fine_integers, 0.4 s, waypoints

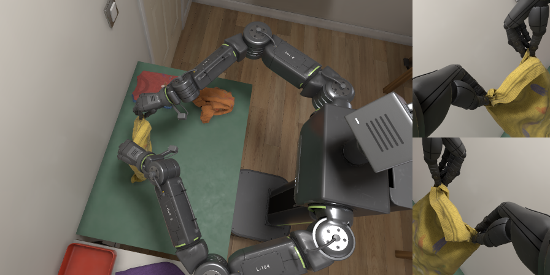R 669 -72 345, 38 15 -91, 84 35 41, 1, tips 13 31 106, 19 44 106, 3 45 106, -11 39 102, -23 40 92. L 669 60 355, 38 -15 -91, -85 33 -41, 0, tips 11 -33 105, 14 -45 106, 3 -43 105, -10 -38 103, -23 -40 92. Base. Camera 423 269 1155, 1 -36 -93, -98 -20 7
66918,-7201,34522,15870,23841,5053,115,1289,3053,10585,1856,4360,10593,337,4495,10627,-1091,3872,10229,-2345,4027,9198,66898,5951,35497,-16105,23636,-5104,0,1117,-3296,10502,1392,-4492,10597,339,-4262,10521,-1037,-3844,10261,-2327,-3969,9184,0,0,0

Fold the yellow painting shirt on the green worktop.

61108,-7244,29581,16022,24284,4480,0,1580,5910,9309,1593,2740,9918,400,3576,10147,-1090,3863,10226,-2337,4048,9194,61062,5948,30623,-16260,24059,-4500,0,1533,-5794,9373,1659,-2870,10009,383,-3731,10258,-1034,-3918,10256,-2325,-4040,9181,22,4,0
